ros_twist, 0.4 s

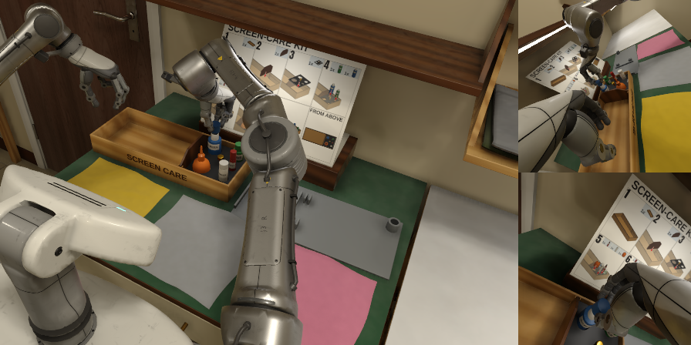R 744 154 137, 0 0 -100, 98 -17 0, 21, tips 15 32 134, 26 68 135, 7 69 135, -11 46 60. L 621 411 190, -1 0 -100, -50 86 0, 35, tips 14 -25 134, 25 -76 135, 7 -76 135, -11 -43 71. Base. Camera -114 -281 800, 72 24 -65, 39 -92 9

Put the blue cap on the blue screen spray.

right_twist: {linear: {x: -0.002, y: 0.000, z: -0.010}, angular: {x: -0.06, y: -0.05, z: 0.00}}
right_gripper: {position: 0.006}
right_thumb: {thumb_x: 0.000, thumb_y: 0.000, thumb_z: 0.000}
right_index: {index_x: 0.000, index_y: 0.000, index_z: 0.000}
right_middle: {middle_x: 0.000, middle_y: 0.000, middle_z: 0.000}
right_ring: {ring_x: 0.000, ring_y: 0.000, ring_z: 0.000}
left_twist: {linear: {x: 0.000, y: 0.000, z: 0.000}, angular: {x: 0.00, y: 0.00, z: 0.00}}
left_gripper: {position: 0.035}
left_thumb: {thumb_x: 0.000, thumb_y: 0.000, thumb_z: 0.000}
left_index: {index_x: 0.000, index_y: 0.000, index_z: 0.000}
left_middle: {middle_x: 0.000, middle_y: 0.000, middle_z: 0.000}
left_ring: {ring_x: 0.000, ring_y: 0.000, ring_z: 0.000}
cmd_vel: {linear: {x: 0.000, y: 0.000}, angular: {z: 0.000}}
